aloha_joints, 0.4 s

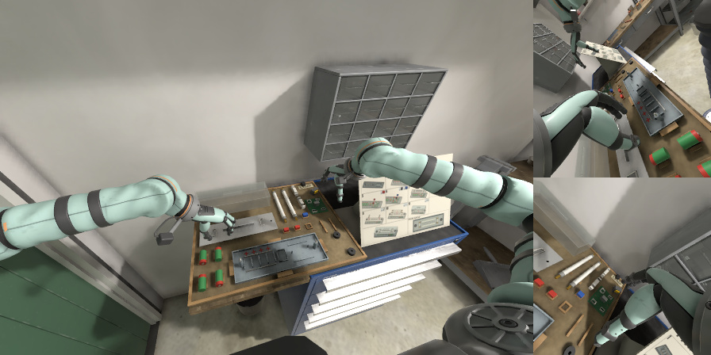R joints 37 83 -32 120 85 -79 71, 449 -336 1188, 0 0 -100, 100 0 0, 81, tips 13 -10 103, 20 89 104, 5 90 105. L joints 75 53 -75 112 106 -55 4, 395 37 1146, 0 0 -100, -15 99 0, 41, tips 13 -14 105, 19 -67 105, 5 -68 104. Torso joints 435. Base. Head -14 38. Camera 78 -22 1580, 76 -19 -62, -24 -97 0
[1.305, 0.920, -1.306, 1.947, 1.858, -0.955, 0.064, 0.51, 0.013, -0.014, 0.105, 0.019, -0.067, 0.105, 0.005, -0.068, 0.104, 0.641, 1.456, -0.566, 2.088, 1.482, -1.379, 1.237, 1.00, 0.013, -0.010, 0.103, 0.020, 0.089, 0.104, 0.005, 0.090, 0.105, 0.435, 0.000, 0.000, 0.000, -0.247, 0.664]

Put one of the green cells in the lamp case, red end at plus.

[1.217, 0.804, -1.243, 1.749, 2.275, -1.258, -0.613, 0.75, 0.013, -0.003, 0.105, 0.020, -0.075, 0.106, 0.005, -0.076, 0.105, 0.641, 1.457, -0.566, 2.089, 1.482, -1.380, 1.237, 1.00, 0.013, -0.010, 0.103, 0.020, 0.089, 0.104, 0.005, 0.090, 0.105, 0.435, 0.000, 0.000, 0.000, -0.247, 0.664]
